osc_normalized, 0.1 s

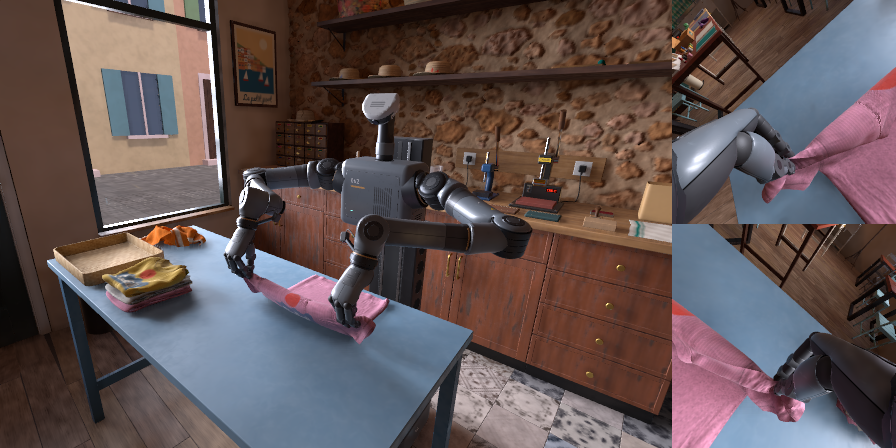R 543 -164 105, -25 1 -97, 97 5 -25, 0, tips 16 40 125, 24 53 126, 6 51 126, -13 48 121. L 543 210 102, -26 1 -97, -96 8 26, 0, tips 16 -35 125, 24 -51 125, 6 -51 125, -13 -48 121. Base. Camera 1138 623 562, -76 -58 -30, -61 79 2

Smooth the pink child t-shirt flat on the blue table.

[0.000, 0.000, 0.000, 0.000, 0.000, 0.000, 1.00, 0.000, 0.000, 0.000, 0.000, 0.000, 0.000, 0.000, 0.000, 0.000, 0.000, 0.000, 0.000, 0.000, 0.000, 0.000, 0.000, 0.000, 0.000, 1.00, 0.000, 0.000, 0.000, 0.000, 0.000, 0.000, 0.000, 0.000, 0.000, 0.000, 0.000, 0.000, 0.000, 0.000, 0.000]
